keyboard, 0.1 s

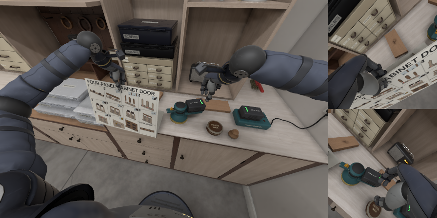R 185 314 373, 0 100 1, -1 -1 100, 32, tips 15 24 124, 24 70 125, 6 70 126, -10 40 66, -22 39 60. L -224 339 467, -8 97 -24, -26 -25 -93, 0, tips 15 -40 124, 25 -52 126, 4 -52 125, -10 -43 56, -22 -42 51. Base. Head 12 47. Camera 615, 0 73 68, 100 0 0

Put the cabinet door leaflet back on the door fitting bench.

L> a1 r5 s3
